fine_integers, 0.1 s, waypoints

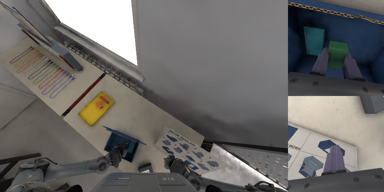R 39 -177 156, 0 0 -100, 0 100 0, 0. L 120 165 62, 22 -8 -97, 36 93 0, 35. Base. Head 0 69. Camera 216 0 966, 36 0 -93, 0 -100 0
3931,-17725,15577,-33,-31400,29,0,12016,16524,6230,5325,28547,-628,3494,0,0,0,-3,12003

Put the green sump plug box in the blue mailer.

3918,-17851,15569,-33,-31400,22,29,12019,16526,3830,5324,28485,-655,0,-45,33,4,-8,12003
